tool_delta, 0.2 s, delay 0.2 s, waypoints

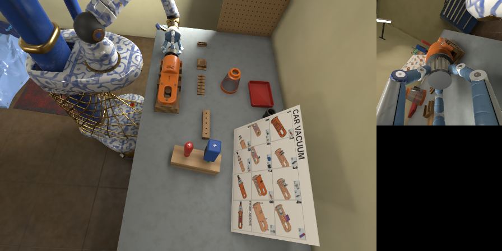R -19 738 784, 1 5 -100, 0 100 5, 38, tips 0 -27 146, 25 14 146, -22 12 146. Base. Camera 1582, 8 90 44, 100 -8 0

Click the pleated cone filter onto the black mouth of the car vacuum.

R498500504500496500486t501521490i475481484m519490491 B500500500
